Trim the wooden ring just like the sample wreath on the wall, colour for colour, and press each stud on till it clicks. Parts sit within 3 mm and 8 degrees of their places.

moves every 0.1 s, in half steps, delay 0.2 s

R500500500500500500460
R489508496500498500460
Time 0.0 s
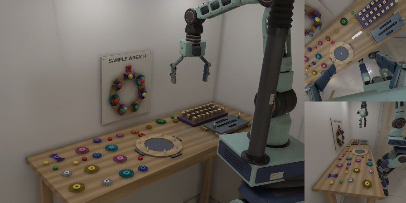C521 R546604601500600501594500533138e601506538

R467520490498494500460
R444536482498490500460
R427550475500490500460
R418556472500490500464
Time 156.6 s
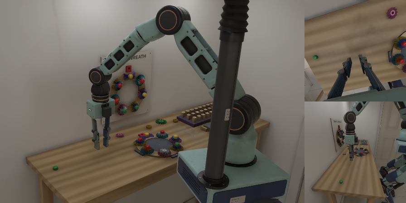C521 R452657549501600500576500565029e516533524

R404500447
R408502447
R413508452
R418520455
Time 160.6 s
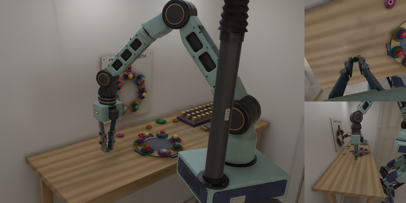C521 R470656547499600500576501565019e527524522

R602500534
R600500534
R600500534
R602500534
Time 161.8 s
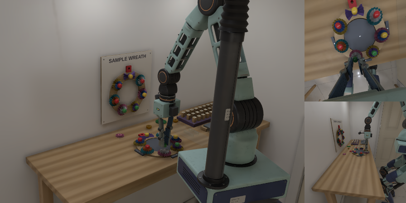C521 R522659564500600500576500565019e552515527

hold
R500506502
R500514502
R500518500
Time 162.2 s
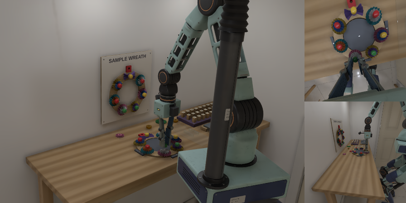C521 R522659564500600500576500565019e552515528

R500514500
R500508500
hold
R500500500
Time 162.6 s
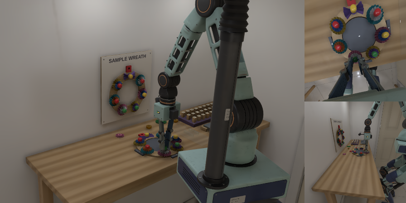C521 R522662565500600500576500565019e550517530

hold
R500502500
R500508500
R500516500
R500520500
R500524500
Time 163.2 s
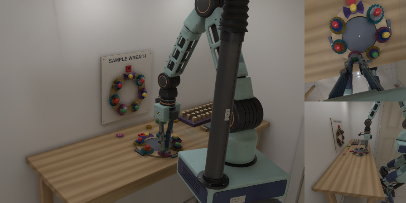C521 R522663565500600500576500565019e550517531

R500526500
R500524500500500500500
R500514500
R500504500
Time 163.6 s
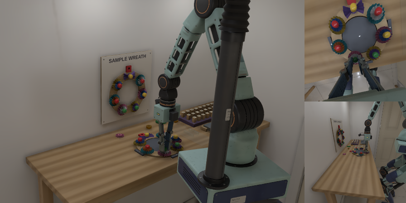C521 R522664565500600500576500565019e549517531

R500500500
hold
hold
R500500500500500500510
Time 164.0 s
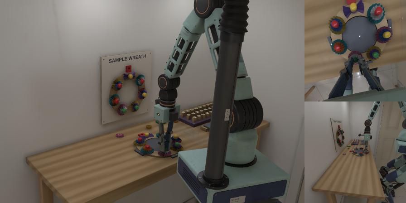C521 R522664565500600500576500565019e550517531

hold
hold
hold
R500492500
R500474500
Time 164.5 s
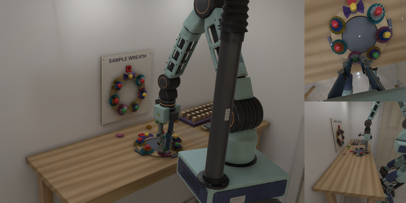C521 R522664565500600500576500565029e550517531

R499456504500500500520
R498446510
R494440521500500500540
R492436533500500500533
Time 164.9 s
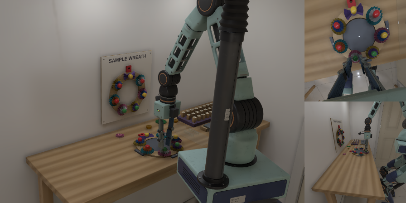C521 R522657565500600500576500565033e554514525

R489434543498500500540
R487436551498500500528
R486442556500500500527
R486452558
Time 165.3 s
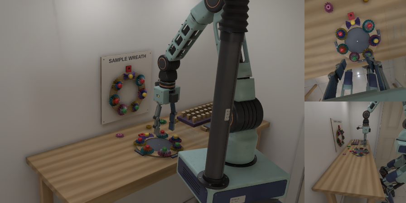C521 R520643573500600500576500565085e557511521

R488466549500500500509
R490480533
R495490517
R499496506
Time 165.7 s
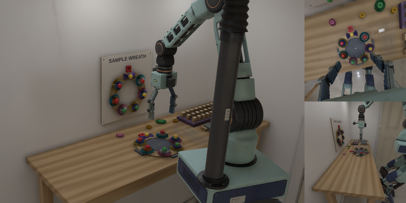C521 R517633584500600500576500565110e557512524

hold
hold
hold
hold
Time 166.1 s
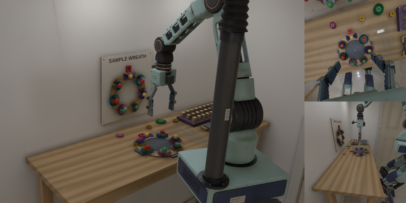C521 R517632585500600500576500565110e557513524

hold
hold
hold
hold
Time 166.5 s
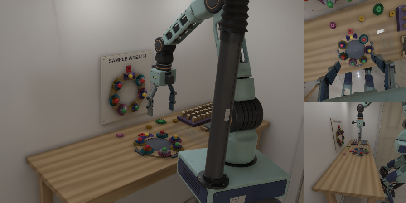C521 R517632585500600500576500565110e557513524

hold
hold
hold
hold
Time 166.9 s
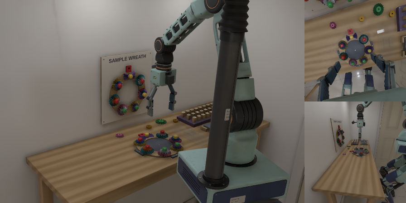C521 R517632585500600500576500565110e557513524

done
